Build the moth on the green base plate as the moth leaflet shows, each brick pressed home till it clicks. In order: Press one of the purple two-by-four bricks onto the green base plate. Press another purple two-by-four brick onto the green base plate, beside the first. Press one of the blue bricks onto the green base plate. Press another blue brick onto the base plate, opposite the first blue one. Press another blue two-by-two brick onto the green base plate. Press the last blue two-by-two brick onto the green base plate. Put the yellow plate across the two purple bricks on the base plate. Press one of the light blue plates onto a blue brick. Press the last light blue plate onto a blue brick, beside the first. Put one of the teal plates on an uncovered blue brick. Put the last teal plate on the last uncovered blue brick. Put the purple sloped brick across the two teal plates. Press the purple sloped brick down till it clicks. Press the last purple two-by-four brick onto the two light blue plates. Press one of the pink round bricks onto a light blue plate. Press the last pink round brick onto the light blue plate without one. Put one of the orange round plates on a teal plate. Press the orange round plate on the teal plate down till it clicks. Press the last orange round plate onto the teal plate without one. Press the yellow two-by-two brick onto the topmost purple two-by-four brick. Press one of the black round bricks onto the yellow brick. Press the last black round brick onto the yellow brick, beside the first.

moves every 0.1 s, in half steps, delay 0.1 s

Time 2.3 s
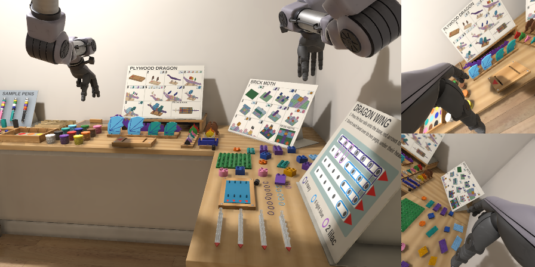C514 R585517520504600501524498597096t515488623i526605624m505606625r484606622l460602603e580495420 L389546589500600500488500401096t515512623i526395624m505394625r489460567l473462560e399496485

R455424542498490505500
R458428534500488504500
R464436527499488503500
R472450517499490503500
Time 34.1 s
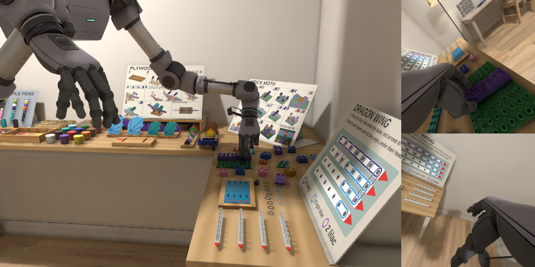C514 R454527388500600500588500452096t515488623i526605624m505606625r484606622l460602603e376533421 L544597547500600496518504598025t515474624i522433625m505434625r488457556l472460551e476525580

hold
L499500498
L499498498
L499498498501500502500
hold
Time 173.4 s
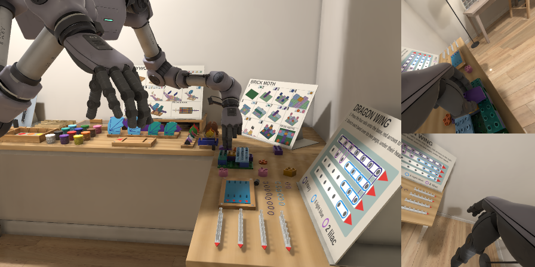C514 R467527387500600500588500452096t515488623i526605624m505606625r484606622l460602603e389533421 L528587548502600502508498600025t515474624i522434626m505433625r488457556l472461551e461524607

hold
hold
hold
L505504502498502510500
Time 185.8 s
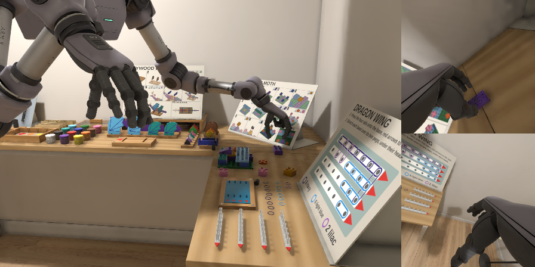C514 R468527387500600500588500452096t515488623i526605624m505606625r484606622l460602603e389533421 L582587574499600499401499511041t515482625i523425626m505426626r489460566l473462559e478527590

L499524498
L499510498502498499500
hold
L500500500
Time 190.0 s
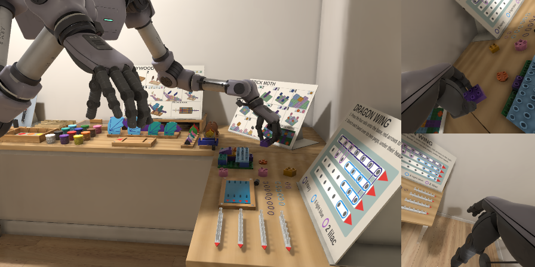C514 R467527387500600500588500452096t515488623i526605624m505606625r484606622l460602603e389533421 L568588565500600500422500563025t514474624i522434625m505434625r488457556l472460551e472524601

L465496476501538502500
L465494476498538501500
L466496478498538501500
L466496478499538503500
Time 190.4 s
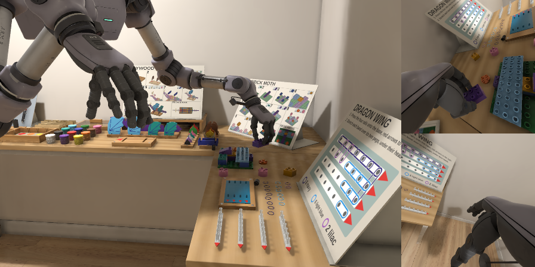C514 R468527387500600500588500452096t515488623i526605624m505606625r484606622l460602603e389533421 L560587560500600501442499581025t514474624i522434625m505434625r488457556l472460551e472523604

L467496475499538503500
L467496475498538501500
L465496476498538501500
L465496476501536502500
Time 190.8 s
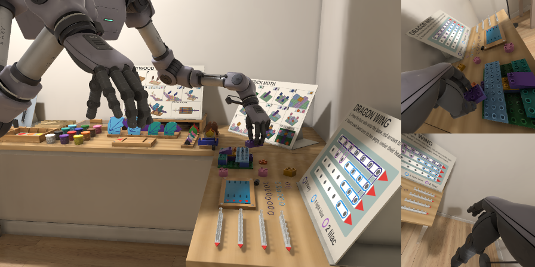C514 R468527387500600500588500452096t515488623i526605624m505606625r484606622l460602603e389533421 L553586555500600500466500594025t514474624i522434625m505434625r488457556l472460551e472523603

L465498476501538502500
L465500476499538503500
L465500476498536501500
L470502476500534500500
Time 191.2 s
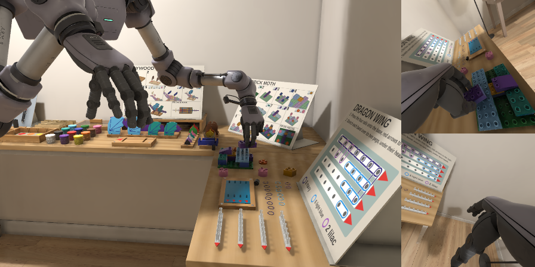C514 R467527387500600500588500452096t515488623i526605624m505606625r484606622l460602603e389533421 L546586550499600501492499600025t514474624i522434625m505434625r488457556l472460551e472525601

L473506479501532502500
L481516487499522503500
L489522494501512502500
L495518498
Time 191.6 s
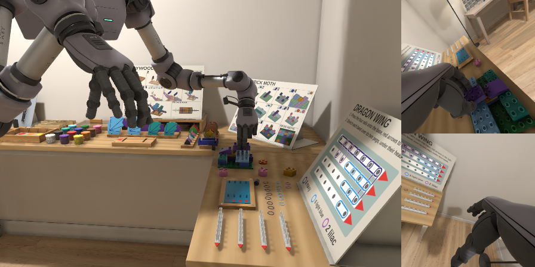C514 R468527387500600500588500452096t515488623i526605624m505606625r484606622l460602603e389533421 L541588547499600500512500599025t514474624i522434625m505434625r488457556l472460551e472527596

L499508498500502500500
hold
hold
L502500504498500501500
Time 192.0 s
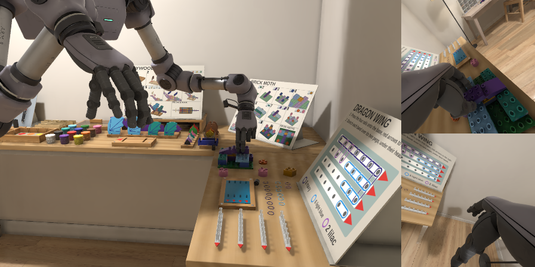C514 R468527387500600500588500452096t515488623i526605624m505606625r484606622l460602603e389533421 L540589547499600501514499599025t514474624i522434625m505434625r488457556l472460551e472528595

L502500505
L502502505498500501500
hold
L500504500
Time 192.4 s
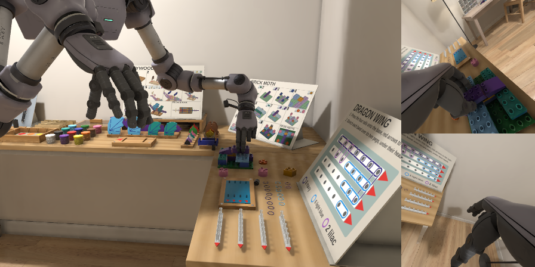C514 R468527387500600500588500452096t515488623i526605624m505606625r484606622l460602603e389533421 L541590547498600499514501599025t514474624i522434625m505434625r488457556l472460551e473527596

L500506500
hold
hold
L498500501
L498498501
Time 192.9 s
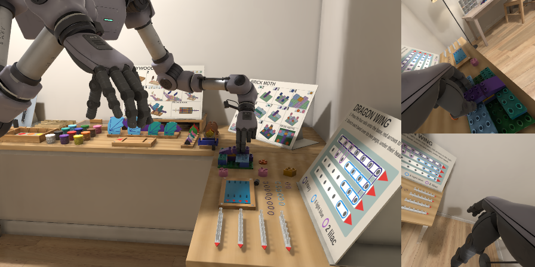C514 R468527387500600500588500452096t515488623i526605624m505606625r484606622l460602603e389533421 L541590547498600499514501599025t514474624i522434625m505434625r488457556l472460551e473527596

hold
L500498500501498502500
L500500500
L500502500
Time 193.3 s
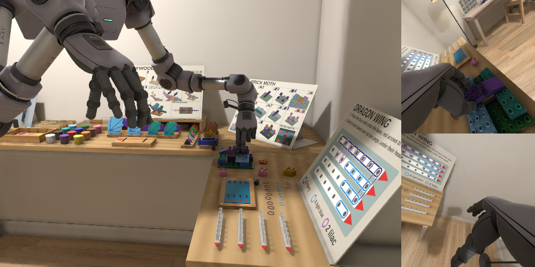C514 R467527387500600500588500452096t515488623i526605624m505606625r484606622l460602603e389533421 L541590547498600500513501599025t514474624i522434625m505433625r488457556l472460551e473527596

L498504501t507461483
L500504500
hold
hold
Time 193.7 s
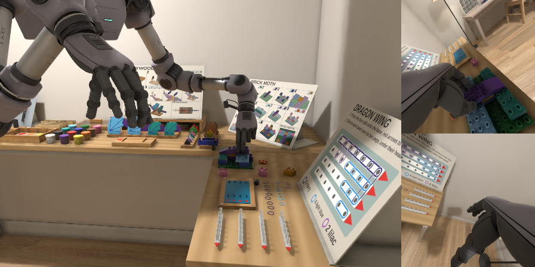C514 R468527387500600500588500452096t515488623i526605624m505606625r484606622l460602603e389533421 L541590547497600500513501599025t515474624i522434625m505434625r488457556l472460551e473527595

L498508501
L498512501
L498514501
L498518501
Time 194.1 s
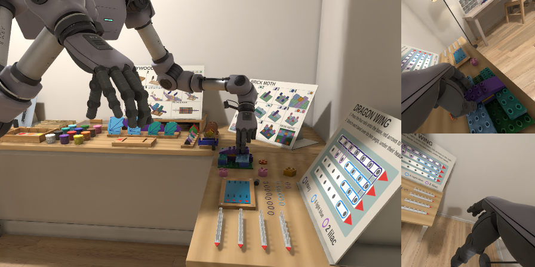C514 R468527387500600500588500452096t515488623i526605624m505606625r484606622l460602603e389533421 L541591547498600500513501599025t515474624i522434625m505434625r488457556l472460551e473527595

L498522501
L498524501
L498524501t504461482
L498526501
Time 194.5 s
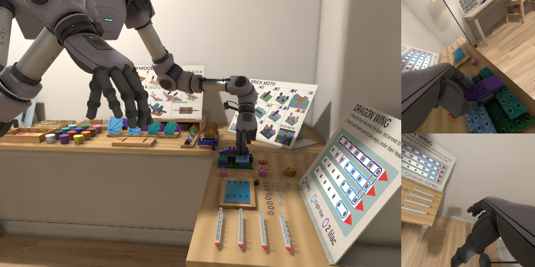C514 R468528387500600500588500452096t515488623i526605624m505606625r484606622l460602603e389533421 L541591547498600500513501599025t515474624i522434625m505434625r488457556l472460551e473528594

hold
hold
L498512501t503469489i499516495m500514495
L498502501t501489498i500506499m500505499
L498502501t501500500i500499500m500501500
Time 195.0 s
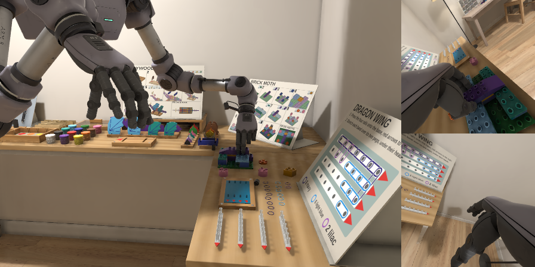C514 R468528387500600500588500452096t515488623i526605624m505606625r484606622l460602603e389533421 L541591547498600500513501599025t515474624i522434625m505434625r488457556l472460551e473528595

L500502500500500500500t501500500m500499500
Lt500500499i500499500
Li500499500m500499500
Lt500502500i500497500m500498500
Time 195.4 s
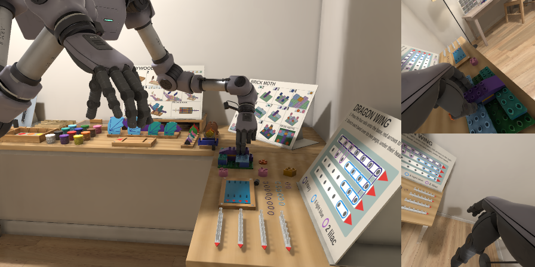C514 R468527387500600500588500452096t515488623i526605624m505606625r484606622l460602603e389533421 L541591547498600500513501599030t515477624i522432626m505432625r488457556l472460551e473528595

Lt500506500i501493500m500493500r500501503l500501502
Lt500507501m500491500r500502506l501502505
Lt500504500m500494500r500502508l501502506
L499498498t500501500m500499500l501502506
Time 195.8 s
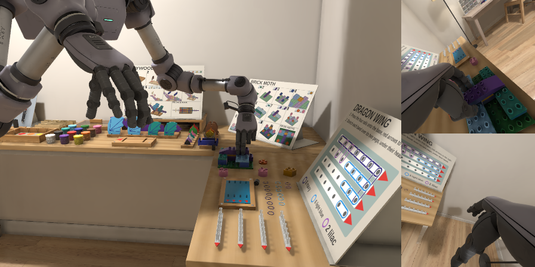C514 R468527387500600500588500452096t515488623i526605624m505606625r484606622l460602603e389533421 L541591547498600500513501599043t515483624i523425626m505424625r489459561l473462555e473528595

L499482498t500499500r500501504l500501504
L501464493
L515456469502502499500r500500502l500500501
L526460442501504497500t500499500l500500501
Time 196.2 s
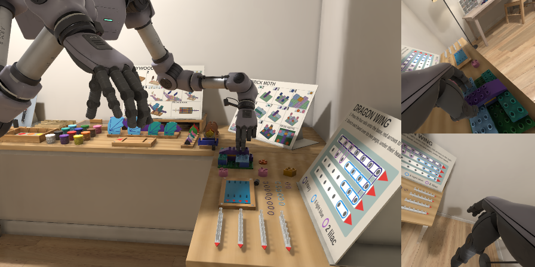C514 R467528387500600500588500452096t515488623i526605624m505606625r484606622l460602603e389533421 L541586545498600500513500599042t515482624i523425626m505425625r489460565l473463559e474527595

L536474416499506498500
L540488405499506498500
L542498400501506497500
L541504400501506497500
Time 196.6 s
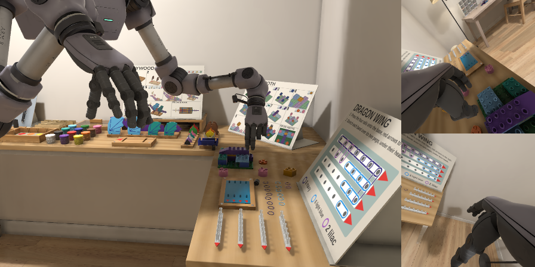C514 R467527387500600499588500452096t515488623i526605624m505606625r484606622l460602603e389533421 L549582526499600500517500598041t515481624i523425626m505425625r489460566l473463559e481532574

L536518414501506497500
L530530430501506497500
L517538459
L506538484
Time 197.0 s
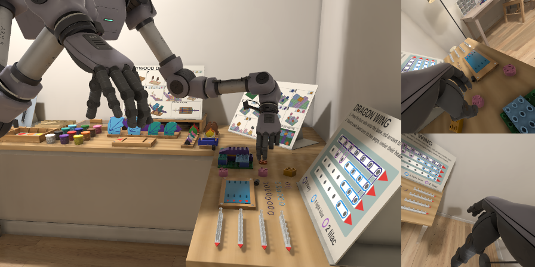C514 R468527387500600499588500452096t515488623i526605624m505606625r484606622l460602603e389533421 L555587512500600500521500598041t515481624i523425626m505425625r489460566l473463559e487530556

L500528500502500499500
hold
hold
hold
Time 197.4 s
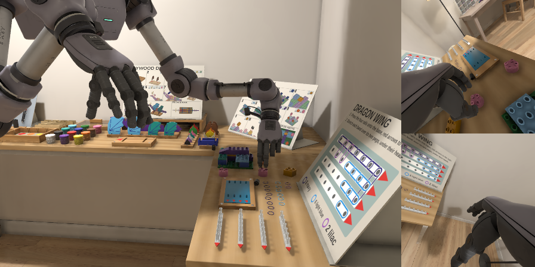C514 R468527387500600500588500452096t515488623i526605624m505606625r484606622l460602603e389533421 L556591512501600501521499598041t515481624i523425626m505425625r489460566l473463559e487530555

L499516503498502501500
L500532504
L502538504
L501534502
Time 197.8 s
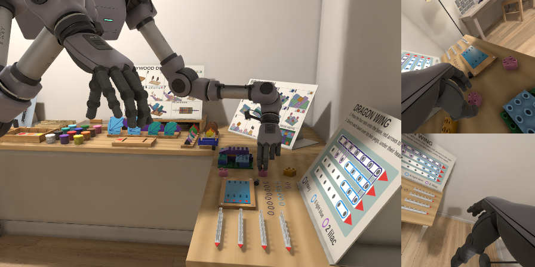C514 R468527387500600500588500452096t515488623i526605624m505606625r484606622l460602603e389533421 L555595512500600500522500597041t515481624i523425626m505425625r489460566l473463559e488529555

L500520500
L500506500
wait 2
Lt500497500i500504500m500503500
Lt500495500i499505500m500504500
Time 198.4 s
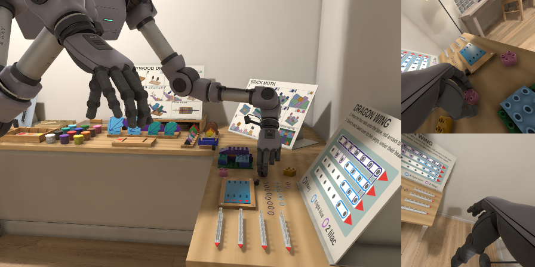C514 R468527387500600500588500452096t515488623i526605624m505606625r484606622l460602603e389533421 L555599512500600500522500597041t515481624i523425626m505425625r489460566l473463559e489529553

Li499506500m500505500
Lt500496500i499506500m500504500
Lt500496500i499506500m500504500
Li499506500m500504500
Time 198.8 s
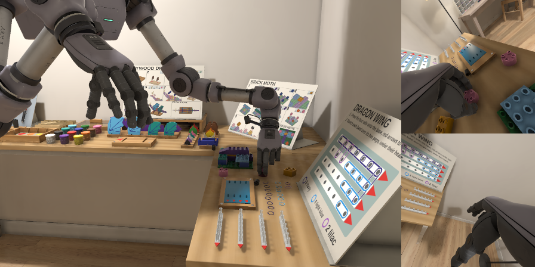C514 R468527387500600500588500452096t515488623i526605624m505606625r484606622l460602603e389533421 L555599512500600500522500598030t515476624i522432626m505431625r489460566l473463559e489529553

Lt500501500i500501500m500504500
Lm500505500
Lt501492498i500506498m500502499
Lt502476494i499513497m500508497r500500497l500500498
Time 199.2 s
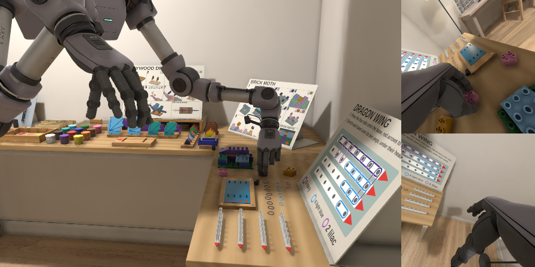C514 R468527387500600500588500452096t515488623i526605624m505606625r484606622l460602603e389533421 L555598512500600500522500598028t515478624i522434626m505435625r489460566l473463559e489529553

Lt502474492i499514496m500508496
Lt503473491i499515495m500511495r500500497l500500497
Lt503472491i499516495m500512495r500500497
Lr500500497l500500498
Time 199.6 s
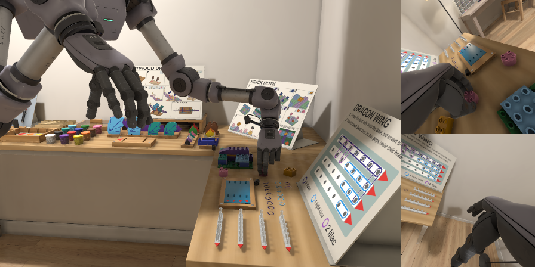C514 R468527387500600500588500452096t515488623i526605624m505606625r484606622l460602603e389533421 L555598512500600500522500598024t514474624i522436626m505435625r489460563l473463557e489529553

Ll500500498
Lt504472490r500500497l500500498
hold
L500488500i499516494r500499497l500499498
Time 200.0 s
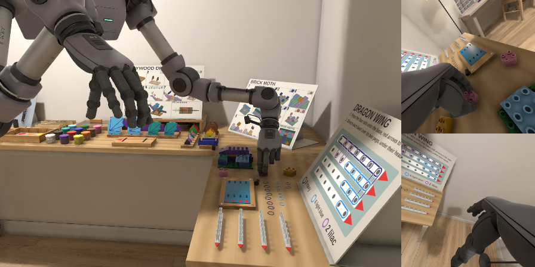C514 R468527387500600500588500452096t515488623i526605624m505606625r484606622l460602603e389533421 L555598512500600500522500598024t514474624i522436626m505435625r489460559l473463554e489529553

L500468500500498500500
L498444510498490501500
L494424527498482501500r500499499l500499498
L488426556500476500500t504469488i499518493m500514494
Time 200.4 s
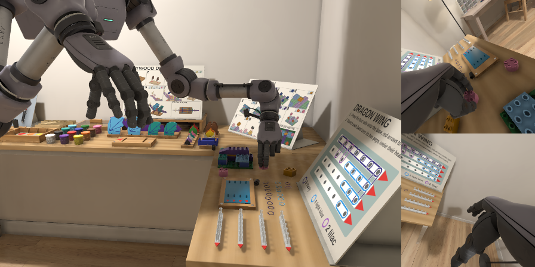C514 R468527387500600500588500452096t515488623i526605624m505606625r484606622l460602603e389533421 L555588514500600500516500599024t514474624i522436625m505435625r488459557l473461553e485531560

L483448584501474502500t505465486i498520493m500516493r500499499
L478472607499472503500t506462483i498522491m500517492r500499499l500499499
L477490614499472503500
L477498618499472503500
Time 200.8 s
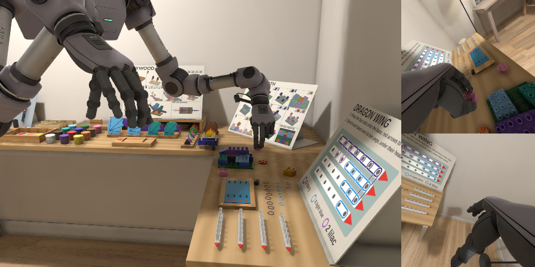C514 R468527387500600500588500452096t515488623i526605624m505606625r484606622l460602603e389533421 L551580534500600500496500600023t514473624i522436625m505435625r488457556l472460551e478530585

L478502615499472503500
L480508610498474501500
L479520604500474500500
L483532578500478500500
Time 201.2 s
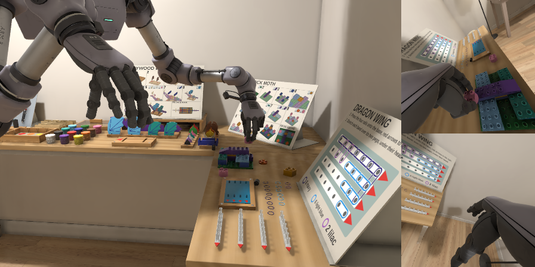C514 R468527387500600500588500452096t515488623i526605624m505606625r484606622l460602603e389533421 L547582557499600500478500597023t515473624i522435625m505434625r488457556l472460551e471518610

L490542542500486500500
L499536512500494500500
L500520500
hold
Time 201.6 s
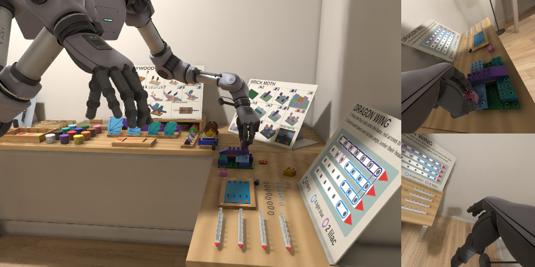C514 R467527387500600500588500452096t515488623i526605624m505606625r484606622l460602603e389533421 L546589562499600500471500596023t515473624i522435625m505434625r488457556l472460551e469518612

hold
hold
L501502502499502503500
L502502505496502506500
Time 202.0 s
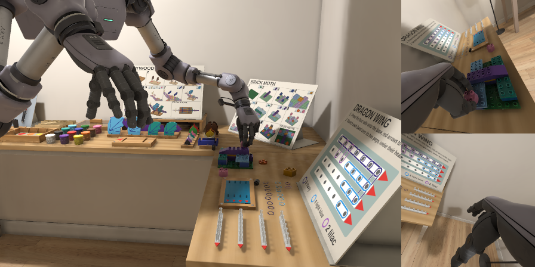C514 R467527387500600500588500452096t515488623i526605624m505606625r484606622l460602603e389533421 L546589562498600500472500596023t515473624i522435625m505434625r488457556l472460551e469518611

L502502505
L502502504
L500504500
L500504500
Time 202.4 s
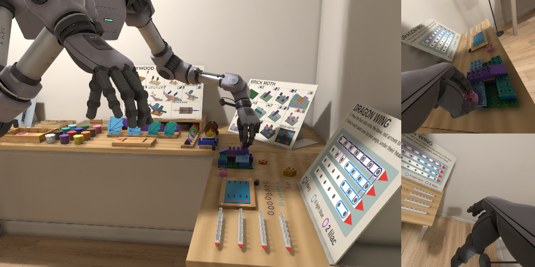C514 R467527387500600500588500452096t515488623i526605624m505606625r484606622l460602603e389533421 L546590563496600498472501596023t515473624i522435625m505434625r488457556l472460551e470518611

L500504500
hold
hold
L500506500
L500510500
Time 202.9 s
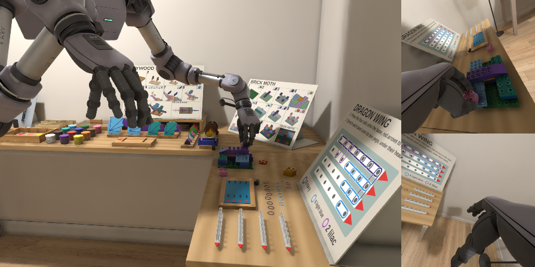C514 R468527387500600500588500452096t515488623i526605624m505606625r484606622l460602603e389533421 L546590563496600498472501596023t515473624i522435625m505435625r488457556l472460551e470518611

L498514501
L498518501
L498520501
L499518503
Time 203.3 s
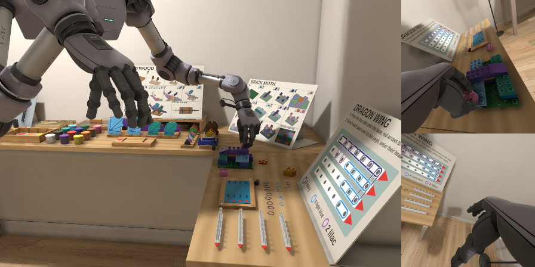C514 R468527387500600500588500452096t515488623i526605624m505606625r484606622l460602603e389533421 L546591563496600498472501596023t515473624i522436625m505435624r488457556l472460551e470519610

L499520503
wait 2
L498510501t503470489i499516494m500512495
L498502501t501490498i500506499m500504499
L500502500t500501500i500499500m500501500
